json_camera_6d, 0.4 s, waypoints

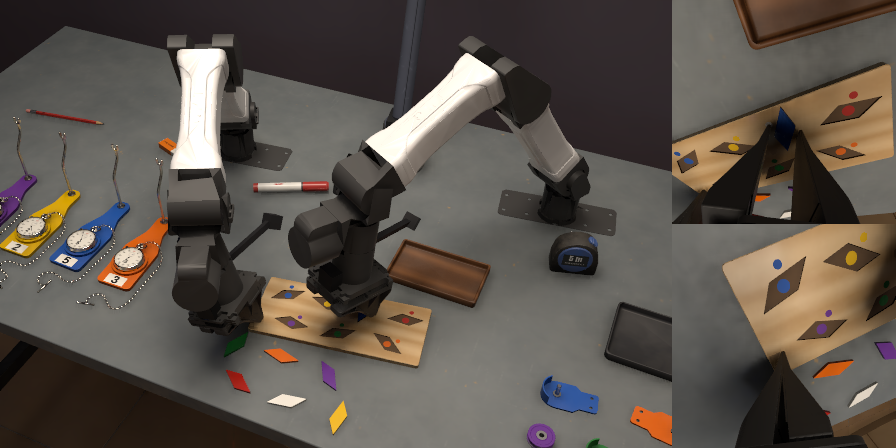R -116 136 1158, 25 77 58, 88 7 -48, 0. L 47 122 1170, -9 78 62, 63 53 -57, 27. Camera 913, -1 -73 -69
{"right": {"position": [-0.116, 0.136, 1.158], "rotation": [0.408, -0.632, 0.658, 0.877, 0.072, -0.475], "gripper": 0.000}, "left": {"position": [0.047, 0.122, 1.170], "rotation": [0.771, -0.336, 0.540, 0.630, 0.526, -0.572], "gripper": 0.027}}

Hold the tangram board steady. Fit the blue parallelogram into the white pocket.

{"right": {"position": [-0.116, 0.136, 1.158], "rotation": [0.407, -0.632, 0.659, 0.878, 0.071, -0.474], "gripper": 0.000}, "left": {"position": [0.046, 0.118, 1.165], "rotation": [0.772, -0.337, 0.539, 0.629, 0.527, -0.571], "gripper": 0.035}}
